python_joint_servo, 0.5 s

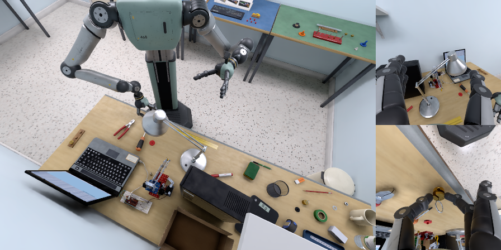R joints 33 50 -87 124 -37 -60 8, 320 -122 26, 30 15 -94, -45 89 0, 22, tips 0 -20 145, 23 88 141, 0 19 147, -23 83 142. L joints -6 38 39 135 -63 11 152, 482 246 494, 67 -73 -7, -74 -66 -13, 126, tips 0 76 145, 23 -74 147, 0 -74 147, -23 -74 147. Torso joints 822. Base. Camera 997 87 1073, -48 7 -88, 9 100 3
right.servo_j([0.573, 0.868, -1.523, 2.158, -0.638, -1.049, 0.139])
right.gripper.move(0.022)
right.move_thumb(0.000, -0.020, 0.145)
right.move_index(0.023, 0.088, 0.141)
right.move_middle(0.000, 0.019, 0.147)
right.move_ring(-0.023, 0.083, 0.142)
left.servo_j([-0.099, 0.667, 0.677, 2.365, -1.107, 0.201, 2.648])
left.gripper.move(0.126)
left.move_thumb(0.000, 0.076, 0.145)
left.move_index(0.023, -0.074, 0.147)
left.move_middle(0.000, -0.074, 0.147)
left.move_ring(-0.023, -0.074, 0.147)
torso.move(0.822)
base.move(0.000, 0.000, 0.000)

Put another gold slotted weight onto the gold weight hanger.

right.servo_j([0.569, 0.870, -1.538, 2.145, -0.592, -1.042, 0.102])
right.gripper.move(0.007)
right.move_thumb(0.000, -0.018, 0.144)
right.move_index(0.023, 0.090, 0.140)
right.move_middle(0.000, 0.014, 0.145)
right.move_ring(-0.023, 0.083, 0.143)
